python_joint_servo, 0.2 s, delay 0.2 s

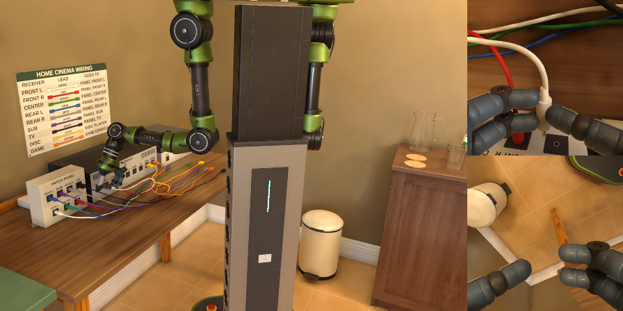R joints 16 -14 137 -22 -90 -137, 384 -332 241, 12 9 -99, -46 89 3, 23, tips 0 -20 129, 12 20 131, -12 19 130. L joints 63 -12 105 -30 -80 -101, 209 538 59, 17 0 -98, -73 67 -13, 4, tips 0 9 126, 12 -13 131, -12 -11 130. Torso joints 737. Base. Camera -1308 368 726, 92 -20 -33, -20 -98 3
right.servo_j([0.276, -0.244, 2.399, -0.384, -1.571, -2.388])
right.gripper.move(0.023)
right.move_thumb(0.000, -0.020, 0.129)
right.move_index(0.012, 0.020, 0.131)
right.move_middle(-0.012, 0.019, 0.130)
left.servo_j([1.092, -0.206, 1.840, -0.526, -1.393, -1.760])
left.gripper.move(0.004)
left.move_thumb(0.000, 0.009, 0.126)
left.move_index(0.012, -0.013, 0.131)
left.move_middle(-0.012, -0.011, 0.130)
torso.move(0.737)
base.move(0.000, 0.000, 0.000)

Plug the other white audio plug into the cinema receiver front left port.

right.gripper.move(0.022)
left.servo_j([1.109, -0.161, 1.766, -0.535, -1.358, -1.757])
left.gripper.move(0.000)
left.move_thumb(0.000, -0.005, 0.116)
left.move_index(0.012, 0.003, 0.122)
left.move_middle(-0.012, 0.004, 0.121)
